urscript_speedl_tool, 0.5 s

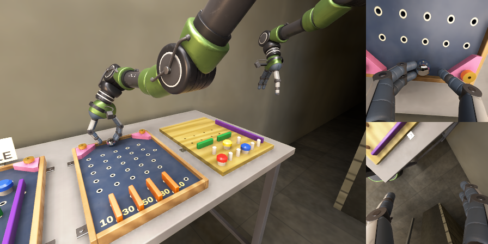R 421 151 838, 0 100 0, -5 0 100, 126, tips 0 -75 146, 12 74 147, -12 74 147. L -291 298 594, 0 100 0, -81 0 -58, 41, tips 0 30 145, 12 -28 146, -12 -28 146. Base. Camera 336, 0 36 93, 100 0 0

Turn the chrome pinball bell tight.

speedl(in_tool([0.000, -0.001, -0.001, 0.00, 0.00, 0.00]), a=5) # right
rq_move(0) # right
set_thumb([0.000, 0.000, 0.000]) # right
set_index([0.000, 0.000, 0.000]) # right
set_middle([0.000, 0.000, 0.000]) # right
speedl(in_tool([0.004, -0.013, 0.023, -0.02, 0.00, 0.00]), a=5) # left
rq_move(193) # left
set_thumb([0.000, -0.013, 0.000]) # left
set_index([0.000, 0.009, 0.000]) # left
set_middle([0.000, 0.004, 0.000]) # left
set_base([0.000, 0.000, 0.000])
